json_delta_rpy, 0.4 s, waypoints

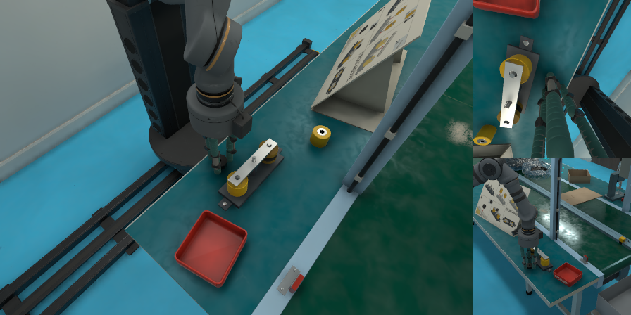R 485 -311 775, 0 0 -100, -49 -87 0, 33. Camera 742 -566 1299, -36 45 -82, 77 64 1

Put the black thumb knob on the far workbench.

{"arm": {"position": {"x": 0.4, "y": -0.5, "z": -4.6}, "rotation": {"roll": -0.1, "pitch": -0.1, "yaw": 0.1}, "grip": 0.39}}
